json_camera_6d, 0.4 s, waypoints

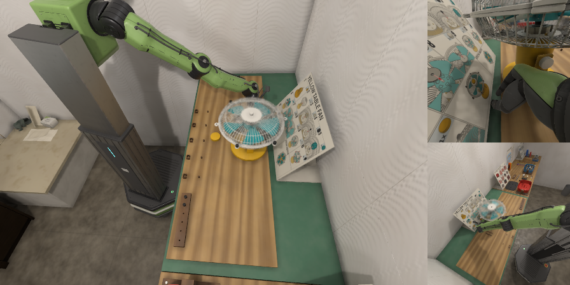R 275 -68 1107, 62 62 48, -34 76 -55, 5, tips 15 32 124, 16 61 126, 7 44 74, -10 40 66. Base. Camera 887, -7 -61 -79
{"arm": {"position": [0.275, -0.068, 1.107], "rotation": [0.708, -0.180, -0.683, -0.336, 0.764, -0.550], "gripper": 0.005, "thumb": [0.015, 0.032, 0.124], "index": [0.016, 0.061, 0.126], "middle": [0.007, 0.044, 0.074], "ring": [-0.010, 0.040, 0.066]}, "base": [0.000, 0.000, 0.000]}

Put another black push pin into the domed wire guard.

{"arm": {"position": [0.287, -0.057, 1.115], "rotation": [0.740, -0.299, -0.602, -0.170, 0.784, -0.598], "gripper": 0.005, "thumb": [0.016, 0.032, 0.125], "index": [0.016, 0.061, 0.126], "middle": [0.007, 0.044, 0.074], "ring": [-0.010, 0.040, 0.066]}, "base": [0.000, 0.000, 0.000]}
